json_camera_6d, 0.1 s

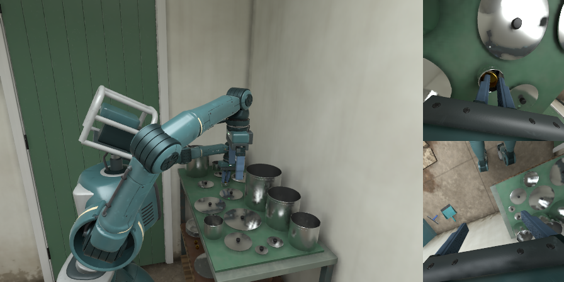R 73 80 796, -2 95 30, -10 -30 95, 110. L 82 236 1556, -14 96 23, -89 -3 -46, 16. Base. Camera 1536, 2 -95 -30
{"right": {"position": [0.073, 0.080, 0.796], "rotation": [-0.995, 0.009, -0.097, -0.095, -0.297, 0.950], "gripper": 0.110}, "left": {"position": [0.082, 0.236, 1.556], "rotation": [0.434, 0.267, -0.861, -0.889, -0.026, -0.456], "gripper": 0.016}, "base": [0.000, 0.000, 0.000]}

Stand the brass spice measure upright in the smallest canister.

{"right": {"position": [0.073, 0.080, 0.797], "rotation": [-0.995, 0.009, -0.097, -0.095, -0.297, 0.950], "gripper": 0.110}, "left": {"position": [0.081, 0.231, 1.555], "rotation": [0.433, 0.268, -0.861, -0.895, 0.011, -0.447], "gripper": 0.016}, "base": [0.000, 0.000, 0.000]}
